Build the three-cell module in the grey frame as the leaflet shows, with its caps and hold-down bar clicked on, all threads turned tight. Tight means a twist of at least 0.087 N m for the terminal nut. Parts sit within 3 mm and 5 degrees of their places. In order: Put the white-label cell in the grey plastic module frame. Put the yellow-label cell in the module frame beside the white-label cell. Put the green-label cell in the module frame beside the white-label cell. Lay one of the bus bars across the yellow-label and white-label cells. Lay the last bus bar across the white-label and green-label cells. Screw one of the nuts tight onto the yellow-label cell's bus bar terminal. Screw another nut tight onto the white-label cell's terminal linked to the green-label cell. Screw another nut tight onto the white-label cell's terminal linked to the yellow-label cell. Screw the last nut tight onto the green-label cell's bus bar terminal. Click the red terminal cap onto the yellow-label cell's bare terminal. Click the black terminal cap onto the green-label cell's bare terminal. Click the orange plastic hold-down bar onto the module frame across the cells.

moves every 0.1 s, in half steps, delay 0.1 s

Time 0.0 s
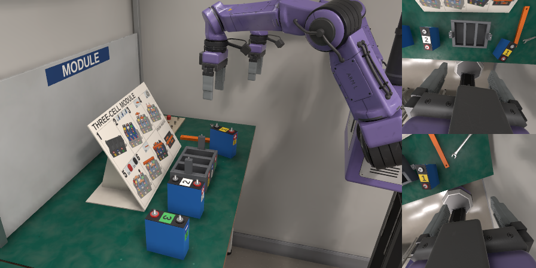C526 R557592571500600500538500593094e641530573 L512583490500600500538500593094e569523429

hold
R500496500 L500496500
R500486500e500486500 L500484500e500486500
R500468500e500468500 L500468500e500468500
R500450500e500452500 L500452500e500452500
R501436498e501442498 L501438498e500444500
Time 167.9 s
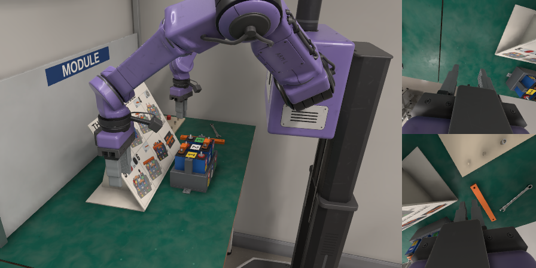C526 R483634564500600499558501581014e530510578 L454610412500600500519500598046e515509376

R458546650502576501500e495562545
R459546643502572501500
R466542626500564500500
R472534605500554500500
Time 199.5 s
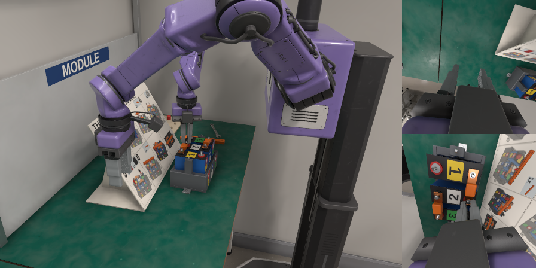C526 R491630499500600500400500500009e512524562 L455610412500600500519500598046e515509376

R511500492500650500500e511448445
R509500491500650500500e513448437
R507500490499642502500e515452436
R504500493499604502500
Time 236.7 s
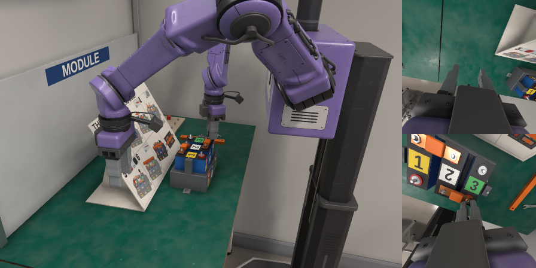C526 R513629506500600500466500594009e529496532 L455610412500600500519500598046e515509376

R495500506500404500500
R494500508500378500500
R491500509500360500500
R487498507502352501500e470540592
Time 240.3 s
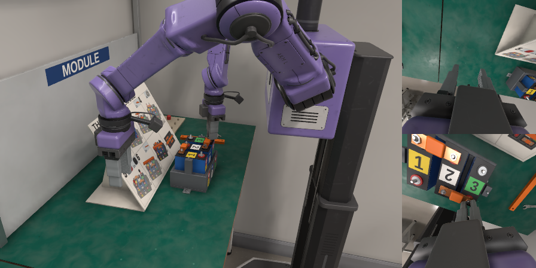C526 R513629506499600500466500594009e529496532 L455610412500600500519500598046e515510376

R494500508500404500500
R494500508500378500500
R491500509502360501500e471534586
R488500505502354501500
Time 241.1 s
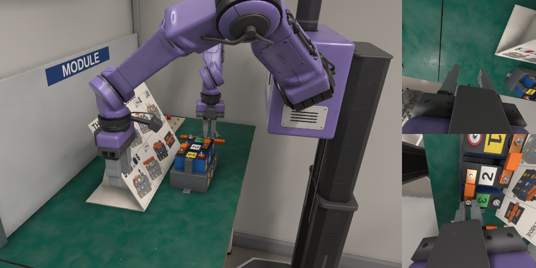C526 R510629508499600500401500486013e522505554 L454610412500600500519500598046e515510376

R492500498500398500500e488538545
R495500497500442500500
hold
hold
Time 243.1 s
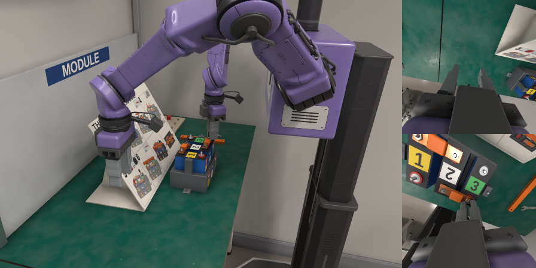C526 R513630506500600500464499593009e528497534 L455610412500600500519500598046e515509376

hold
hold
R496498503500474500504
R495498504500444500500
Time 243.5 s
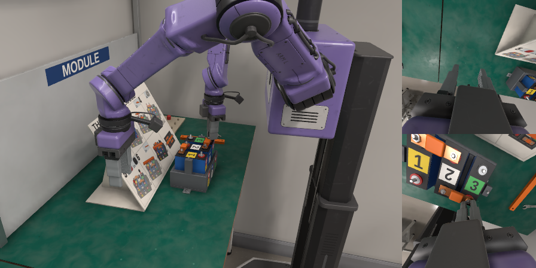C526 R513630506500600500465500594009e528497534 L455610412500600500519500598046e515509376

R492500507500406500500
R491500509500378500500
R489500508500360500500
R490500506502352501500e472542589
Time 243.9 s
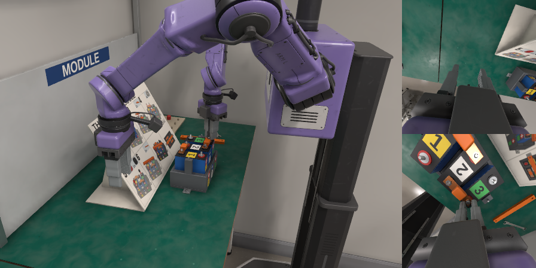C526 R512629507500600500423500564013e526499541 L454610412500600500519500598046e515509376

R488500505502350501500
R487500502502350501500
R487500500500350500500
R488500496500358500500e483548559
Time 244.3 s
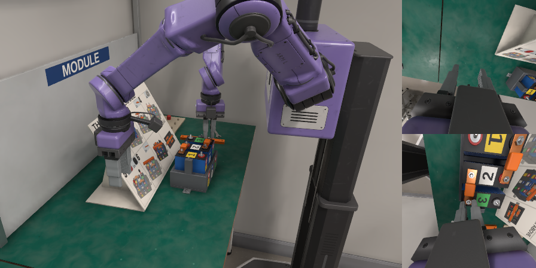C526 R510629508500600500401500486013e521506555 L454610412500600500519500598046e515510376

R490500497500398500500e488536541
R495500497500442500500e493520521
hold
hold
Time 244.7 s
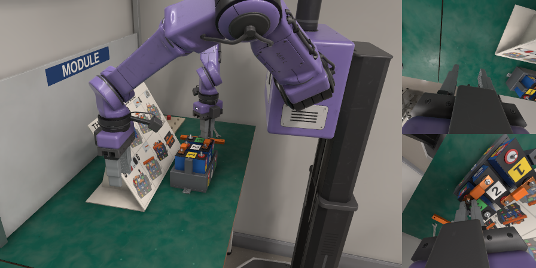C526 R508629508500600500423500437013e519512562 L454610412500600500519500598046e515509376

hold
hold
R504500500500528500495
R506500501500558500500e506482480
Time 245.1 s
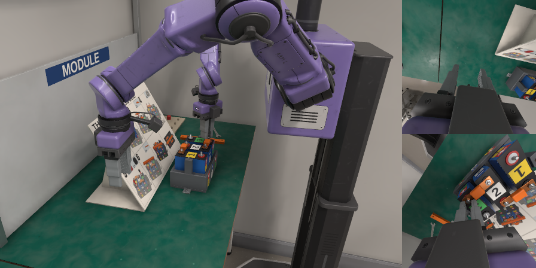C526 R508629508500600500423500436013e519512563 L454610412500600500519500598046e515509376

R511500501500596500500
R513500500500622500500e513462450
R514500498499640502497e517456437
R515500497497650501500e520454427
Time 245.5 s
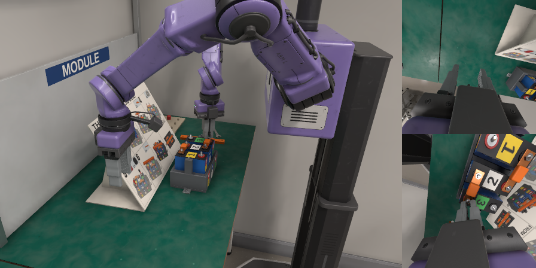C526 R510629508499600501402499481009e521508558 L454610412500600500519500598046e515509376

R514500494498652499500e525454418
R511500492498652499500e528458413
R508500489498652499500e529466409
R506500489499646502500e530472416
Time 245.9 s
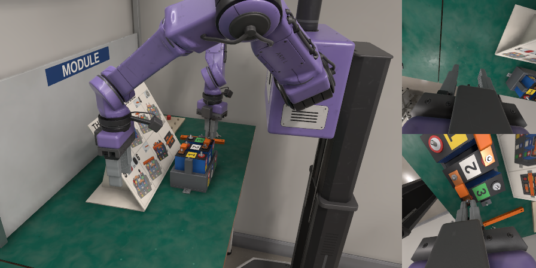C526 R512629508500600500420500560009e524500545 L455610412500600500519500598046e515509376

R502500492499606502500e522482441
R498500495499560502500e512492468
hold
hold
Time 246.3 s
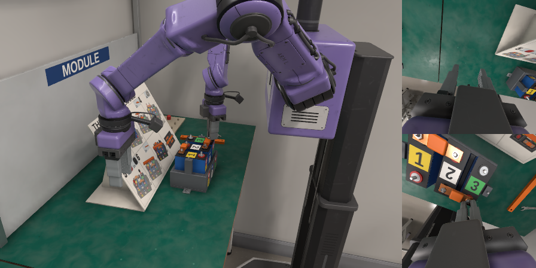C526 R513629506500600501464499593009e528497535 L455610412500600500519500598046e515509376

hold
R496500500500502500500
hold
hold
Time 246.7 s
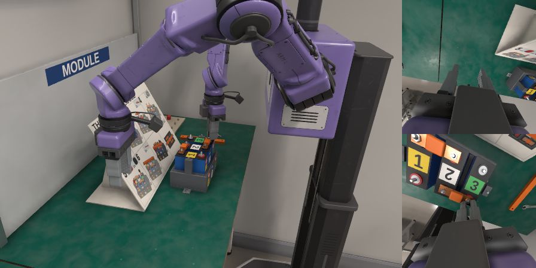C526 R513629506500600501465499594009e528497535 L455610412500600500519500598046e515509376

hold
R495500502499474502504
R494500503499444502500
R492500507500406500500
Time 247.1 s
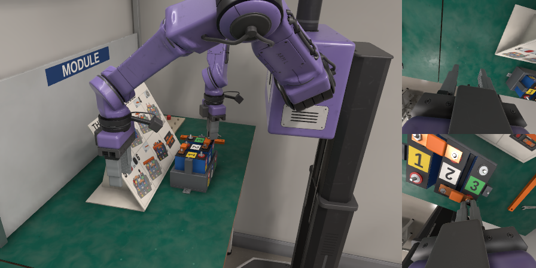C526 R513629507500600501460499592009e528497535 L455610412500600500519500598046e515509376

R489500508500378500500
R487500507500360500500
R487500504500352500500e471542591
R487500502500350500500e473548590
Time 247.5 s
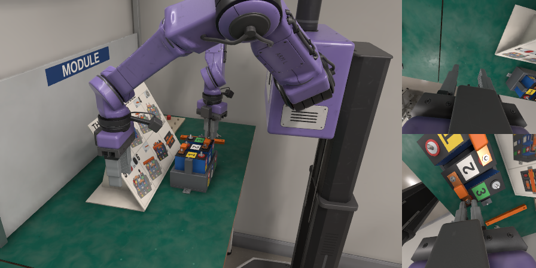C526 R512629508500600500412500548013e525500545 L454610412500600500519500598046e515510376

R486500502500350500500e477550583
R487500500500350500500e481550571
R488500498500356500500e485548560
R490500497502396501500e489534539
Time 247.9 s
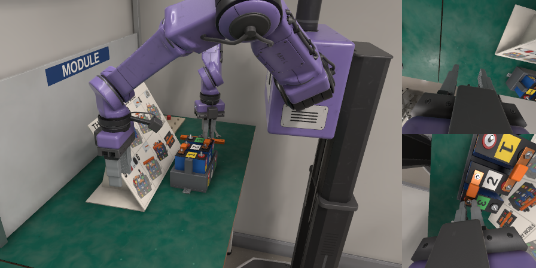C526 R509629508500600500406500467013e520508558 L454610412500600500519500598046e515509376

Re494518520
R498500499499478502500
hold
hold
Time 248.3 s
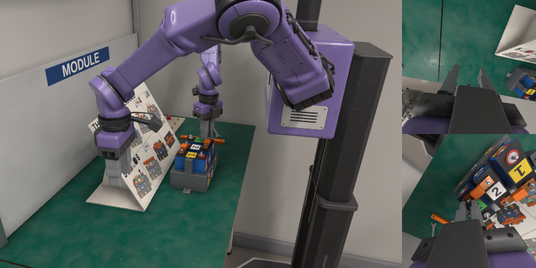C526 R508630508499600500423500436013e519513563 L454610412500600500519500598046e515509376

R501500498500500500500
hold
R503500499500514500495
R504500500500540500500
R508500502500574500500
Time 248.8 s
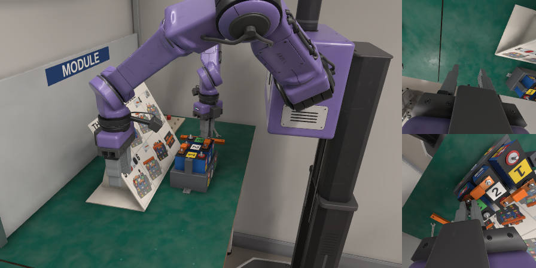C526 R508630508499600500423499437010e519512563 L454610412500600500519500598046e515509376

R511500501498608499500
R512500502498632499497e514458447
R513500500498644499500e517456437
R513500498500648500500e520456427
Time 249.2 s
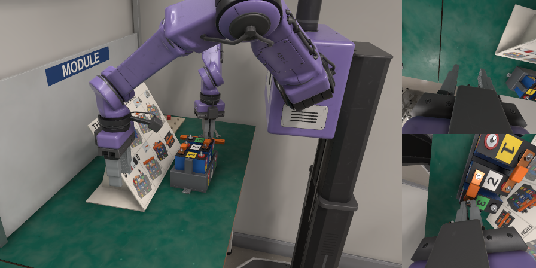C526 R510630508499600500402499482009e521507557 L454610412500600500519500598046e515509376

R512500495500650500500e526458416
R511500492500650500500e528462413
R509500491498650499500e530466412
R505500491497626501500e525476430
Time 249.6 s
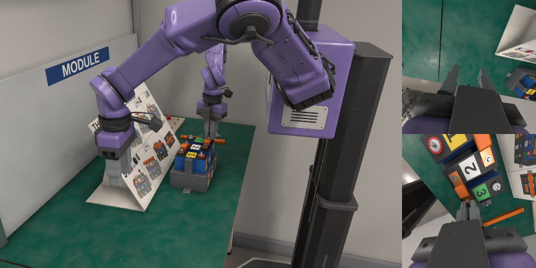C526 R512630508500600501421499561009e525500544 L455610412500600500519500598046e515510376

R503500495499582502500
hold
hold
hold
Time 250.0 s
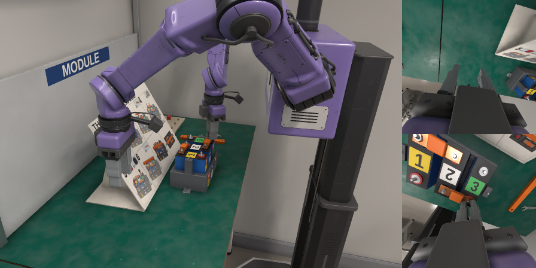C526 R513630506499600500465499594009e528497535 L455610412500600500519500598046e515509376

hold
R498500504500472500504
R497500505500442500500
R495500506500406500500
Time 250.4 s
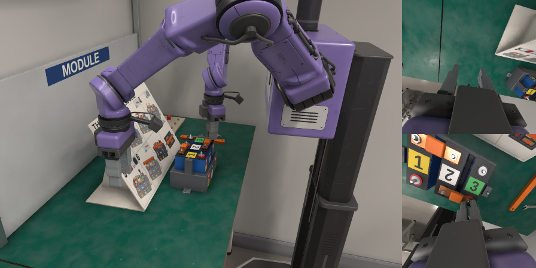C526 R513630506499600500463500593013e528497535 L455610412500600500519500598046e515509376

R494500508500378500500e474528576
R489498508502360501500e472536589
R487500507502354501500e472544592
R487500504502352501500e476548585
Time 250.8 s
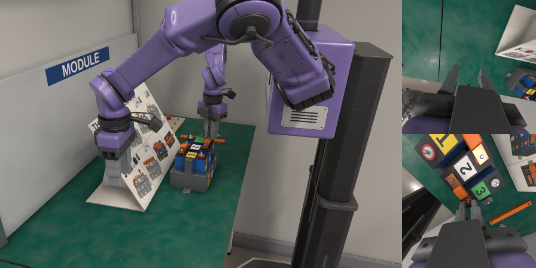C526 R512630507500600500417500556013e524501546 L454610412500600500519500598046e515509376

R486500502502350501500e478550577
R487500500502350501500e481550567
R488500496502358501500e485546555
R492500498500396500500
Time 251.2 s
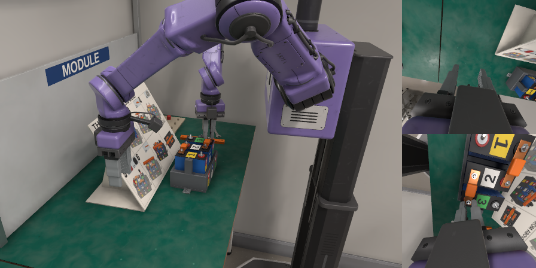C526 R510629508499600500403499476013e520509559 L454610412500600500519500598046e515509376

hold
hold
hold
hold
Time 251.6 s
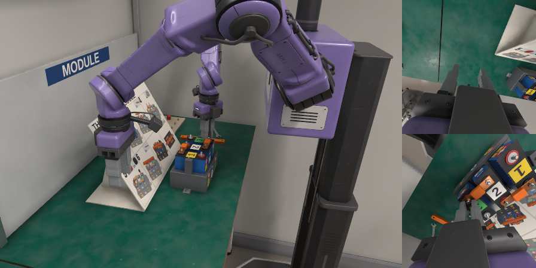C526 R508630508499600500423499436013e519513564 L454610412500600500519500598046e515510376

R501500498500500500500
R503500499500514500495
R504500500500540500500
R506500501500574500500
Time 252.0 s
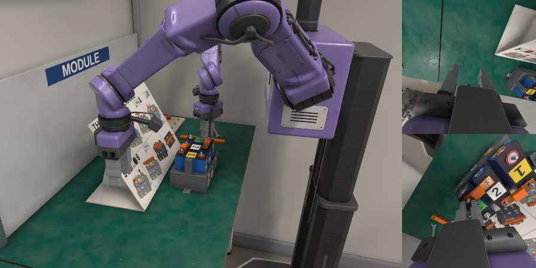C526 R509630508499600500421499439013e519513564 L454610412500600500519500598046e515510376

R508500502500608500500e510466460
R510500503500632500500e514458447
R512500502500644500500e517456437
R513500500498648499500e521454425
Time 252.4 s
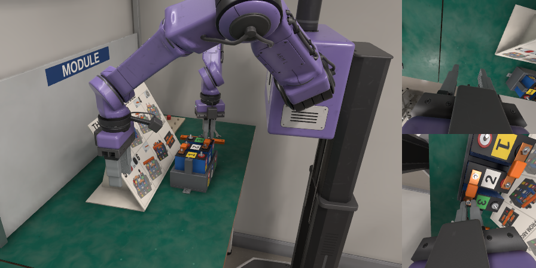C526 R510630508499600500400499493010e521508558 L454610412500600500519500598046e515510376

R513500498500650500497e523456417
R512500495500650500500
R511500492500650500500
R508500493500626500500
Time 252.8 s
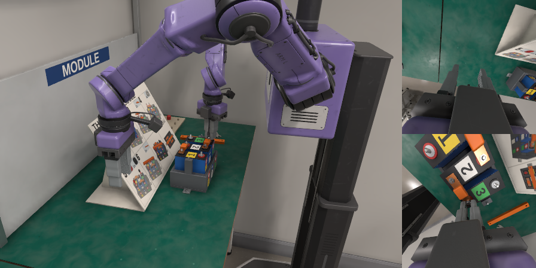C526 R512630507499600500428499569010e524500545 L454610412500600500519500598046e515509376

R505500496500580500500
R503500499500538500500
hold
hold
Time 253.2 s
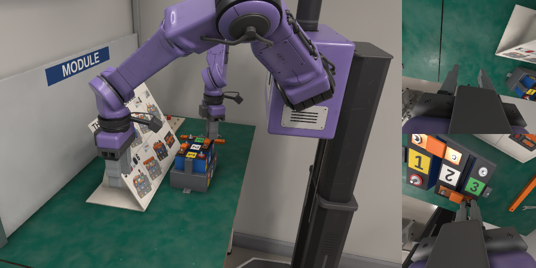C526 R513630506499600500465499594010e528497535 L454610412500600500519500598046e515509376

hold
R500500504500472500503
R499500506500442500500
R495500506500404500500e478520563
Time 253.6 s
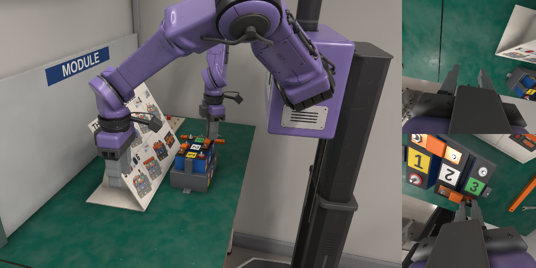C526 R513630507499600500460500592013e528497535 L454610412500600500519500598046e515509376

R492500507500378500500e472530580
R489500508502360501500e471540591
R487500507502354501500
R487500504502352501500
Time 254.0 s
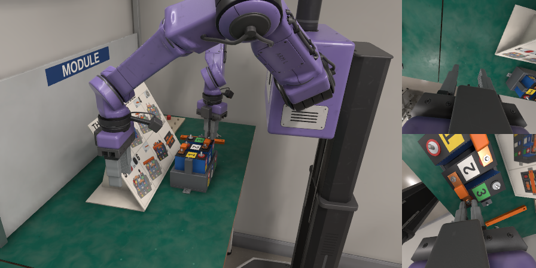C526 R512630508500600500412500547013e524501547 L454610412500600500519500598046e515509376

R486500502502350501500
R488500498502350501500e481550567
R488500496500358500500e485550560
R492500498500398500500e489536542
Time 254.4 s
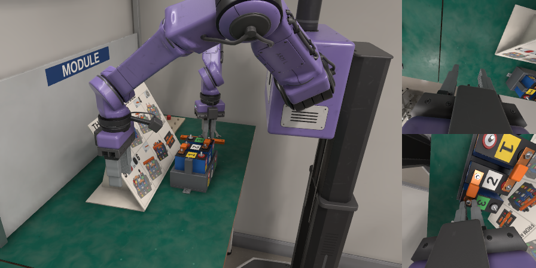C526 R509630508499600500406499466013e520509559 L454610412500600500519500598046e515509376

R496500500500442500500e495520522
hold
hold
hold
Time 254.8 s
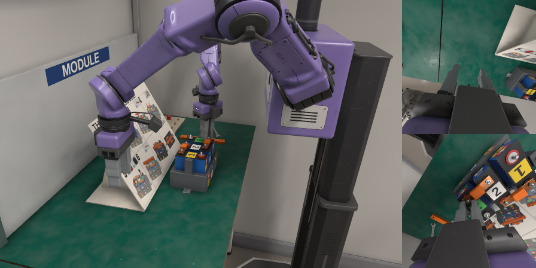C526 R508630508499600500423499436013e519513564 L454610412500600500519500598046e515509376

hold
R503500499500526500494
R504500500500556500500
R508500502500594500500e509470466
